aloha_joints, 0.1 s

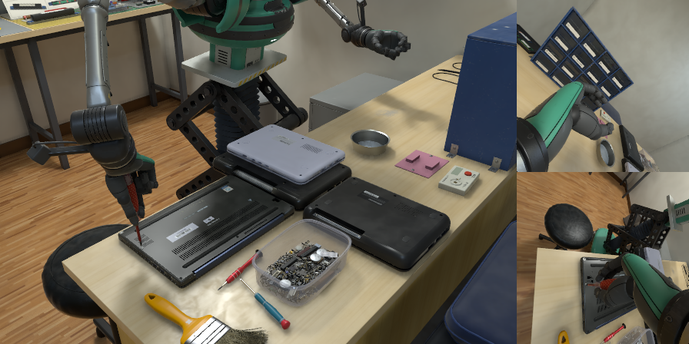R joints 8 114 -55 74 -33 80 -5, 205 -649 97, 21 -3 -98, -66 73 -17, 10, tips 16 32 124, 24 58 125, 6 56 125, -10 43 56, -22 42 51. L joints -66 59 31 138 41 22 95, 363 211 207, 37 -93 -2, -93 -36 -3, 42, tips 15 -18 124, 23 -75 126, 6 -75 125, -10 -40 66, -21 -39 60. Torso joints 228. Base. Camera 765 -1092 584, -47 72 -51, 84 54 -2
[-1.155, 1.024, 0.545, 2.400, 0.720, 0.387, 1.651, 0.44, 0.015, -0.018, 0.124, 0.023, -0.075, 0.126, 0.006, -0.075, 0.125, -0.010, -0.040, 0.066, -0.021, -0.039, 0.060, 0.131, 1.989, -0.960, 1.292, -0.584, 1.388, -0.081, 0.10, 0.016, 0.032, 0.124, 0.024, 0.058, 0.125, 0.006, 0.056, 0.125, -0.010, 0.043, 0.056, -0.022, 0.042, 0.051, 0.228, 0.000, 0.000, 0.000]

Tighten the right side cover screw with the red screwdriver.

[-1.156, 1.024, 0.546, 2.399, 0.719, 0.389, 1.652, 0.44, 0.015, -0.018, 0.125, 0.023, -0.075, 0.126, 0.006, -0.075, 0.125, -0.010, -0.041, 0.066, -0.021, -0.039, 0.060, 0.108, 2.018, -0.893, 1.385, -0.825, 1.365, -0.377, 0.01, 0.018, 0.048, 0.119, 0.022, 0.048, 0.122, 0.006, 0.054, 0.124, -0.010, 0.044, 0.056, -0.021, 0.042, 0.050, 0.228, 0.000, 0.000, 0.000]
